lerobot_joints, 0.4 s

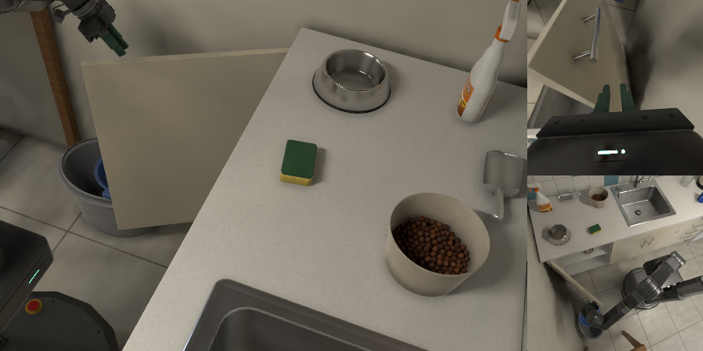R joints -108 67 54 -37 65 -69, 11 696 868, 53 14 -84, -27 96 0, 18. Torso joints 465. Camera 712 -329 1804, -17 62 -76, 94 34 7
{"j1.pos": -108.4, "j2.pos": 67.5, "j3.pos": 54.2, "j4.pos": -36.8, "j5.pos": 65.3, "j6.pos": -69.3, "grip.pos": 16, "t1.pos": 464.5}

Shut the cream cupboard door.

{"j1.pos": -108.3, "j2.pos": 68.0, "j3.pos": 54.7, "j4.pos": -37.1, "j5.pos": 64.3, "j6.pos": -68.6, "grip.pos": 16, "t1.pos": 464.5}
